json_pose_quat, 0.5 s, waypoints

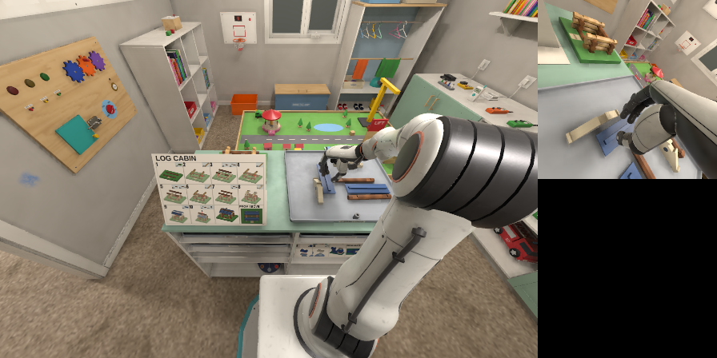R 582 -123 93, 1 1 -100, 85 53 1, 28, tips 22 42 176, 34 91 178, 9 91 178, -14 57 94, -30 56 85. Base. Head 0 48. Camera 20 156 692, 67 0 -74, 0 -100 0
{"arm": {"position": [0.582, -0.123, 0.093], "rotation": [0.001, 0.486, 0.874, 0.006], "gripper": 0.028, "thumb": [0.022, 0.042, 0.176], "index": [0.034, 0.091, 0.178], "middle": [0.009, 0.091, 0.178], "ring": [-0.014, 0.057, 0.094], "little": [-0.030, 0.056, 0.085]}, "base": [0.000, 0.000, 0.000], "head": [0.001, 0.837]}

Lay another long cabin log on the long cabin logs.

{"arm": {"position": [0.514, -0.309, 0.071], "rotation": [0.001, 0.694, 0.720, 0.002], "ring": [-0.015, 0.057, 0.093]}, "head": [-0.001, 0.836]}
